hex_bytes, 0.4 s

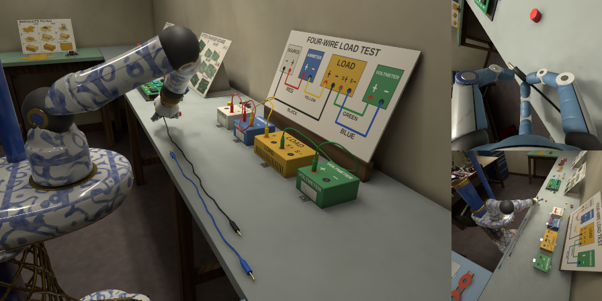R -245 427 1231, -32 61 73, 24 80 -56, 17, tips 0 -30 133, 9 2 135, -9 2 135. Base. Camera 474, 0 43 91, 100 0 0

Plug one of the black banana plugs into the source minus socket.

84F73D741800800800E048008C17A97367897398C778E733800800800
